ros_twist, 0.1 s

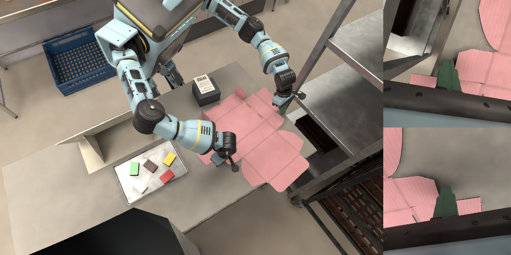R 596 -307 23, -1 0 -100, -27 -96 0, 0. L 710 100 25, 33 -9 -94, -27 -96 0, 0. Base. Camera 708 -659 1010, -29 37 -88, 81 58 -2

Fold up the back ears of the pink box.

right_twist: {linear: {x: 0.007, y: 0.025, z: -0.016}, angular: {x: 0.00, y: 0.00, z: 0.00}}
right_gripper: {position: 0.000}
left_twist: {linear: {x: -0.002, y: -0.022, z: -0.016}, angular: {x: 0.00, y: 0.00, z: 0.00}}
left_gripper: {position: 0.000}
cmd_vel: {linear: {x: 0.000, y: 0.000}, angular: {z: 0.00}}
